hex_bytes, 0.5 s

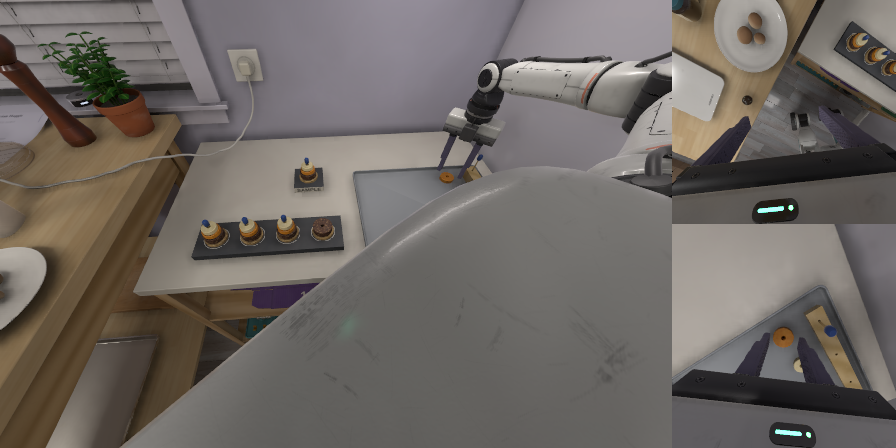R 354 472 565, 0 100 0, 82 0 -58, 52. L -419 199 30, 0 100 0, 74 0 67, 128. Base. Head -42 53. Camera 516, 0 80 60, 100 0 0

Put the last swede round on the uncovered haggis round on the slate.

7FB808914800800800980800800800800800800000800800800800800
